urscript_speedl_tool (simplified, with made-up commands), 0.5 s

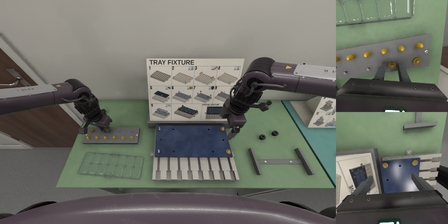R 256 533 311, 0 100 0, 0 0 -100, 110. L -327 639 346, 0 100 0, -97 0 26, 32. Base. Head 0 54. Camera 670, 0 81 58, 100 0 0

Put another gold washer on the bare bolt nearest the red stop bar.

right: speedl(in_tool([0.000, 0.000, 0.000, 0.00, 0.00, 0.00]), a=5)
right: rq_move(1)
left: speedl(in_tool([0.000, -0.001, 0.000, 0.00, 0.00, 0.00]), a=5)
left: rq_move(255)
set_base([0.000, 0.000, 0.000])
set_head([0.00, 0.00])
